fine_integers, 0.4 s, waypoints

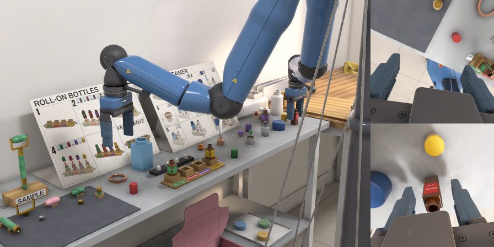R 255 -620 43, 0 0 -100, -32 -95 0, 56. L 522 309 207, 0 0 -100, 0 -100 0, 94. Base. Camera -252 1427 681, 43 -85 -31, -90 -45 -1
25467,-62014,4252,30962,-5093,0,5599,52222,30906,20686,-31415,-1,7,9400,0,0,0

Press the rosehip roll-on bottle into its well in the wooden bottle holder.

25439,-61993,4238,30963,-5094,0,1846,52251,30902,20665,-31416,-1,4,9400,-3,-7,1
